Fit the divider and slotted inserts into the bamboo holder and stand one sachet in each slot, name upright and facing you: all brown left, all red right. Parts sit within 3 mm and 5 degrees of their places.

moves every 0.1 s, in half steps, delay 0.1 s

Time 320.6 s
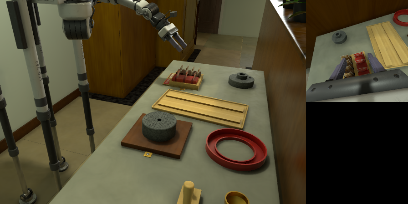C528 R539588545567567469459499409064e423530608

done
